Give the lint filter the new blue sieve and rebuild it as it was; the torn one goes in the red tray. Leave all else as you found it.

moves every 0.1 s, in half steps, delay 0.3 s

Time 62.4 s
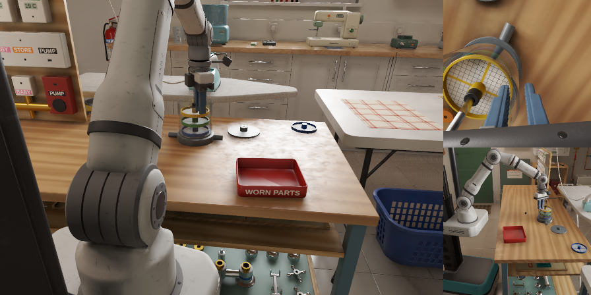C525 R484580479500600500541500409010e472482395

hold
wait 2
R500468500
R499436498
R499400498
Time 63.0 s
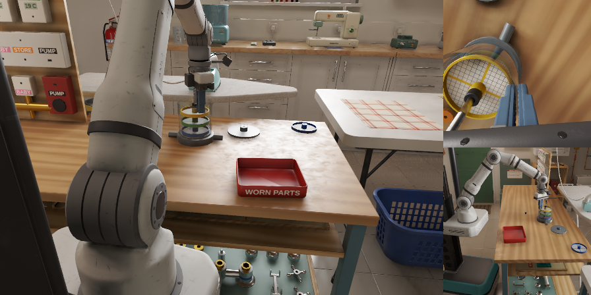C525 R484580479500600500541500409003e472482395

R501386497
R500376500
R499376498
R499378498
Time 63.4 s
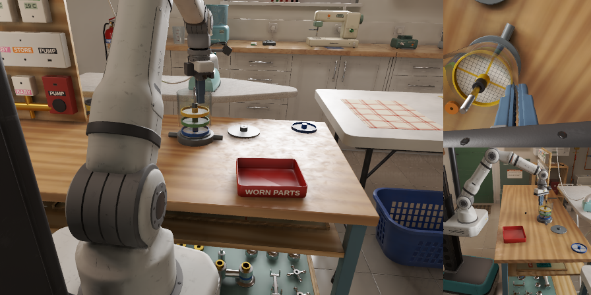C525 R484566479500600500541500409003e471479390

R504388495
R530414480
R558446460
R583478442
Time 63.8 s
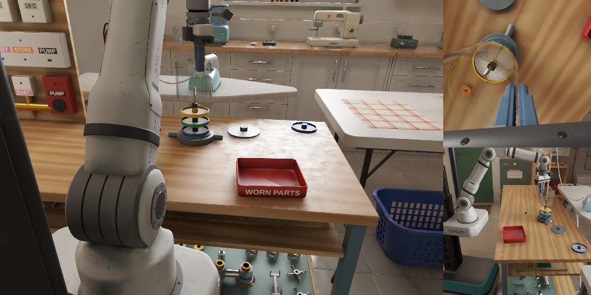C525 R484544479500600500541500409003e471477387

R592504435
R595530436
R590550439
R578570447
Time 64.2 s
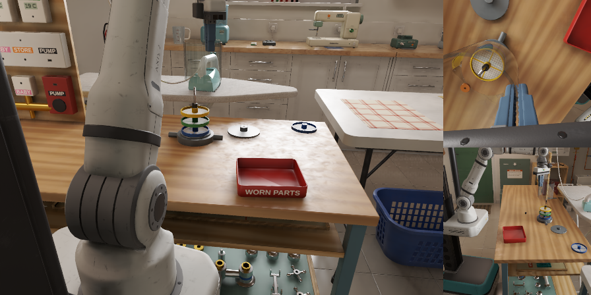C525 R494532473500600500541500409003e474474382

R565588456
R548602467
R535610477
R524616485
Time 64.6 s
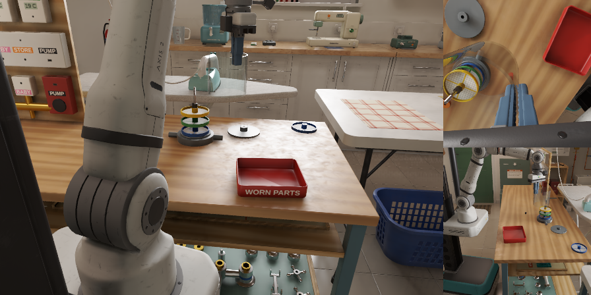C525 R512541460500600500541500409003e478472374

R516618492
R507610496
R501596497
R499568498
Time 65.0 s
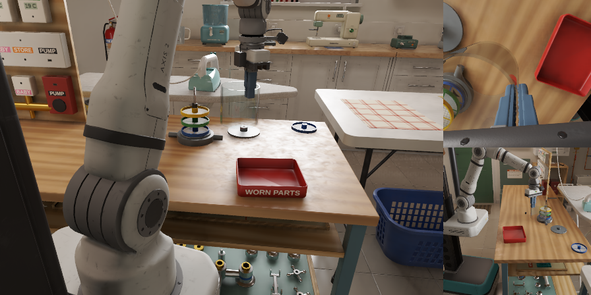C525 R520563455500600500541500409003e482473376

R500540500
R500514500
R500504500500500500525
hold
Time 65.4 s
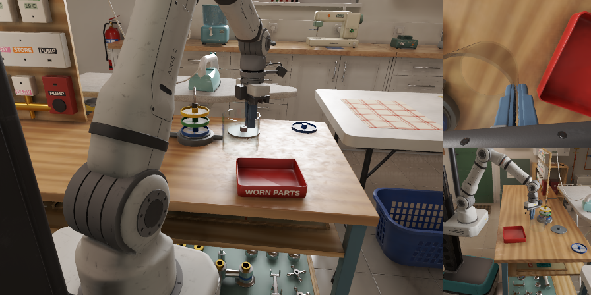C525 R521583454500600500541500409003e486477382

hold
hold
hold
hold
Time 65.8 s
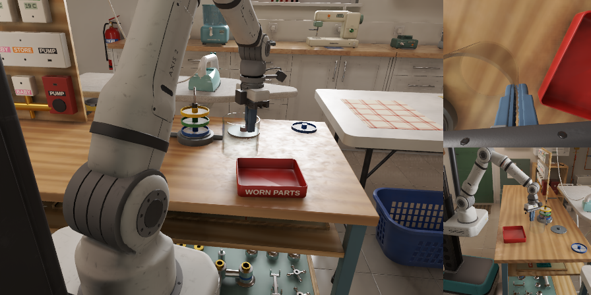C525 R521585454500600500541500409008e486477383

hold
hold
R500472500
R497446499500500500510
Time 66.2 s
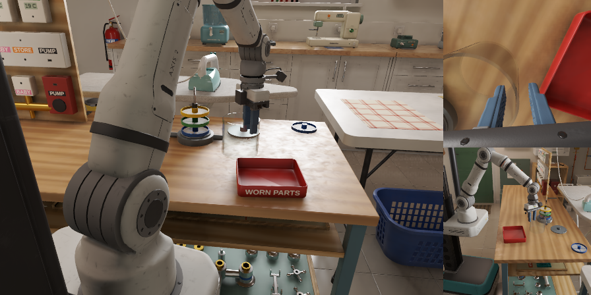C525 R521585454500600500541500409028e486477383

R479434495503500494500
R459446495505500488500
R431458507509500479500
R412470522513500473500
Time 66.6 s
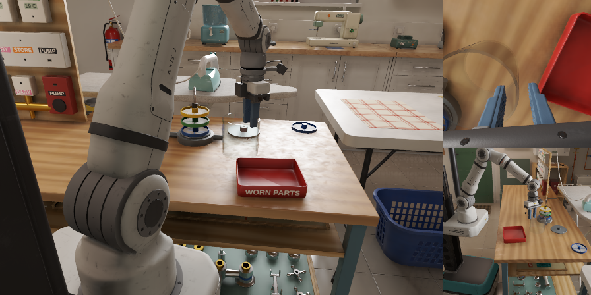C525 R520577454501600501541500409034e484475379

R400482537514500467500
R400488546517500464500
R407492554518500461500
R409494560518502461500
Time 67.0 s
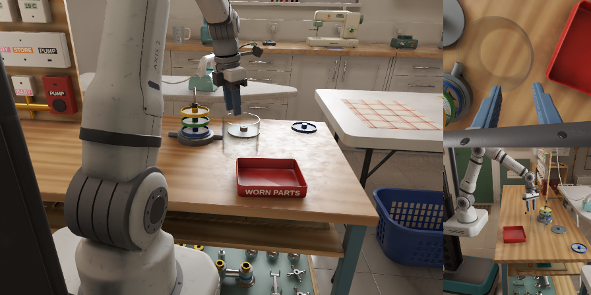C525 R506571456516598507541500409038e475471373

R410498566518502461500
R414500573519500463500
R422502580516500466500
R435506582514500470500
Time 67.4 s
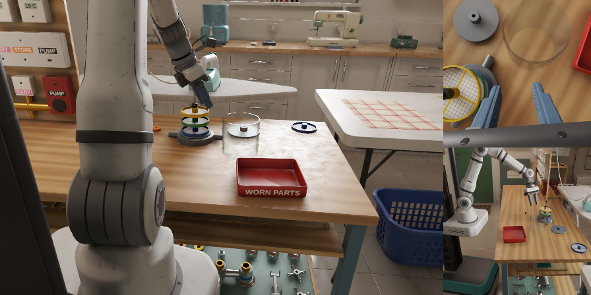C525 R485569469545587520541499409038e462472377

R462512574511500478500
R488516558508500485500
R503510532
hold
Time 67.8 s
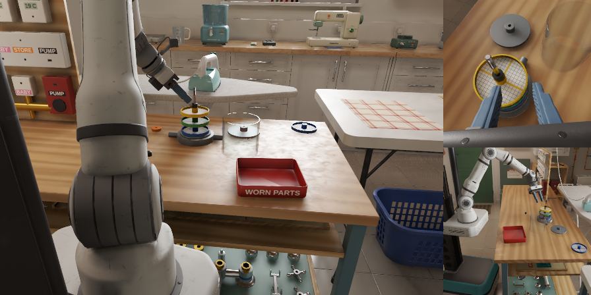C525 R471571485562573528541499409038e452479390

R500498500
hold
hold
hold
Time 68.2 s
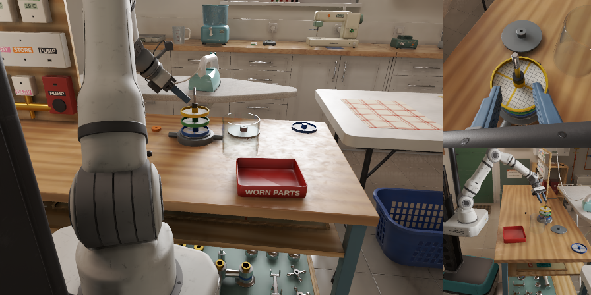C525 R472572489564571529541500409038e451482394

R519520506
R537540514
R543550518
R535540515
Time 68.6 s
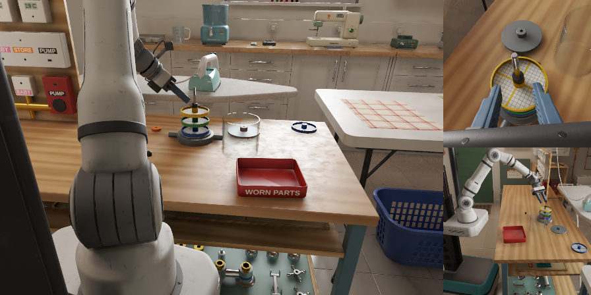C525 R472572489564571529541500409038e451482394

R520522508502500499500
hold
hold
hold
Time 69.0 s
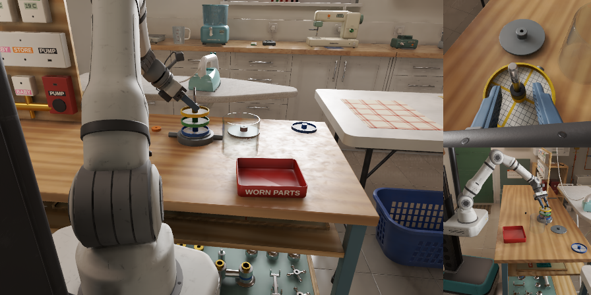C525 R480581492564571529541500409038e454486400

R500500500500500500462
hold
hold
hold
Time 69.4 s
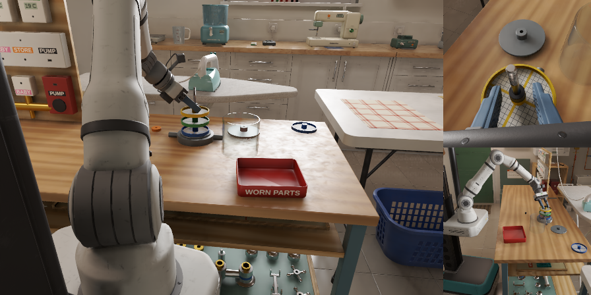C525 R480581492564571529541500409038e454486400

hold
hold
hold
hold
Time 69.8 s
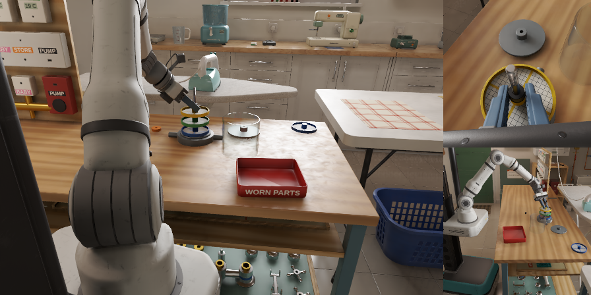C525 R480581492565571529541500409019e454486400

R500484500
R500464500
R499438498
R499422498
R500406500
R499402498
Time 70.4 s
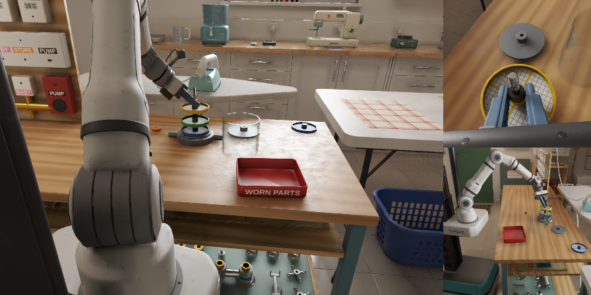C525 R480577492565571529541500409019e454485398

R486416496
R470438491
R439464487
R415484482
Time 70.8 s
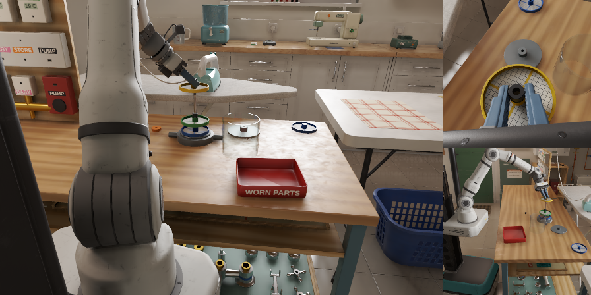C525 R479557492564571529541500409019e455479390

R397508477
R395530477
R400552478
R411570482
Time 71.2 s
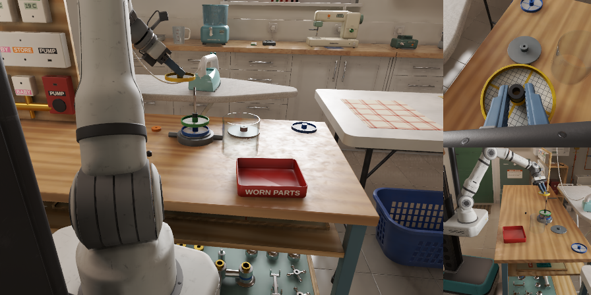C525 R466552489565570529541500409019e451478388

R428588484
R443600487
R460608492
R472612494
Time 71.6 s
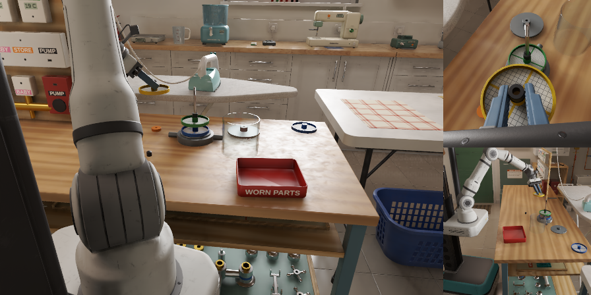C525 R447563485565570529541500409019e442481389

R483612498
R491608500
R496594500
R497574499
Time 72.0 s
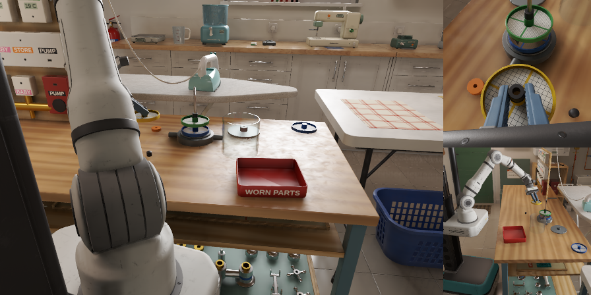C525 R439588483565570529541500409019e434491399

R500548500
R500528500
R500512500
R500504500500500500519
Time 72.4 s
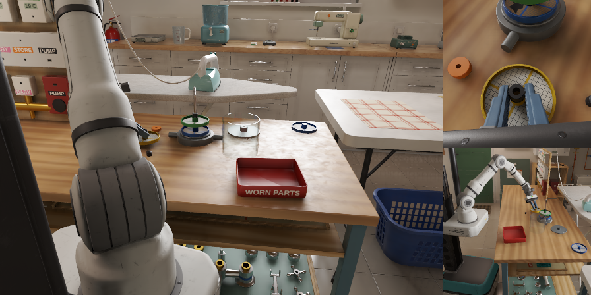C525 R439603483565570529541500409019e431497404

hold
hold
hold
hold
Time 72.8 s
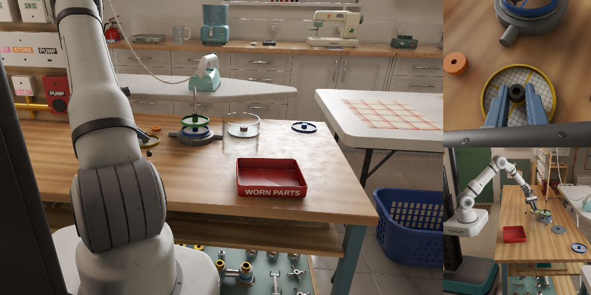C525 R439605483565570529541500409019e430499406

hold
hold
hold
R485482492
R470466486
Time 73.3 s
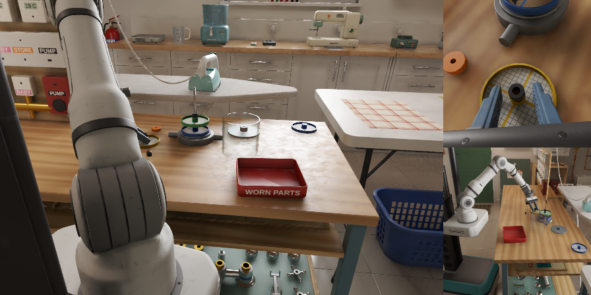C525 R439606483565570529541500409038e430499406

R463452481
R474452485
R505450493
R538452503
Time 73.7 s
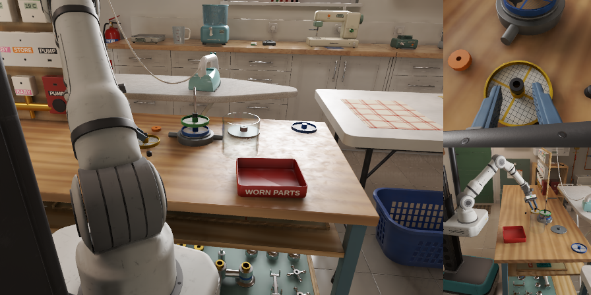C525 R435601481565570529541500409038e429497404

R569452511
R585454516
R594458518
R597460521
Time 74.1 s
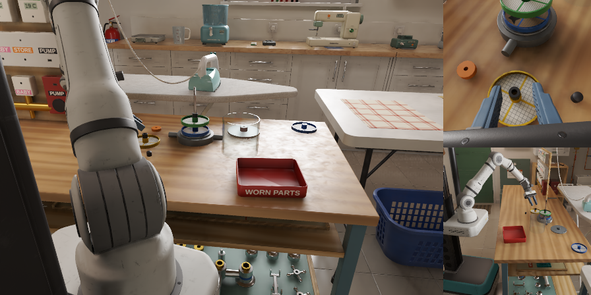C525 R440590481565570529541500409038e433490398

R598466523
R595472522
R581484520
R560496516
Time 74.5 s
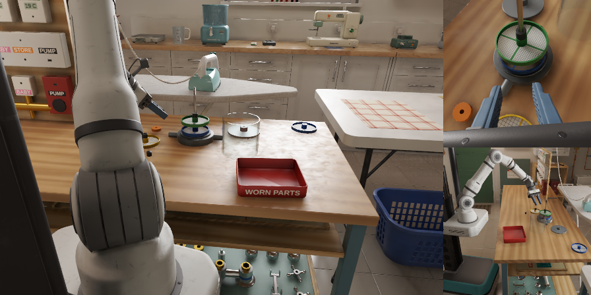C525 R456583485565571529541500409038e442486397

R532502510
hold
hold
R499500498
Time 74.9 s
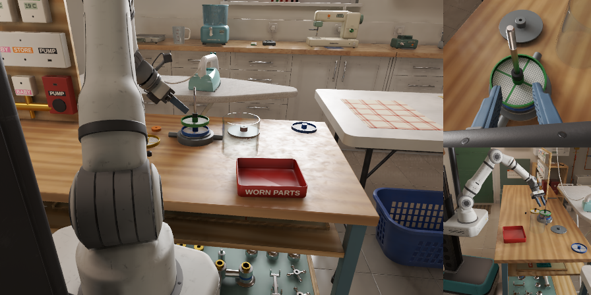C525 R471581489564571529541500409038e450485397

hold
R509510504
R526528511
R539542518
R539542518
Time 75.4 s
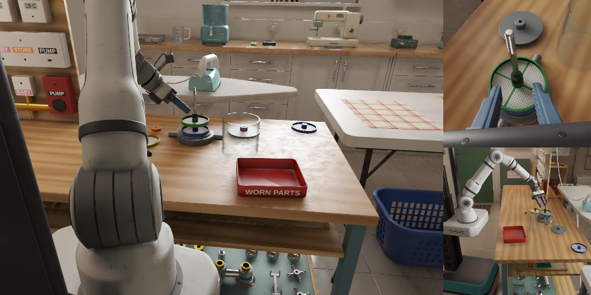C525 R472581489565571529541500409038e450485398

R529530512
R514514506
hold
hold
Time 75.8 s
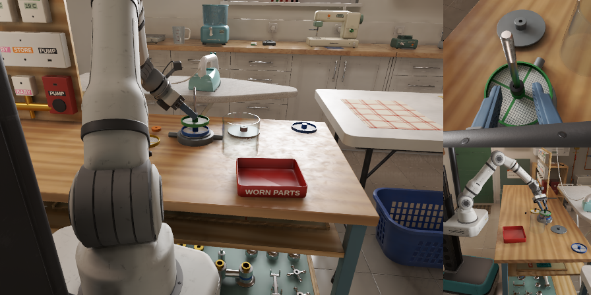C525 R479589492565571529541500409038e453489403

R500500500500500500462
hold
hold
hold
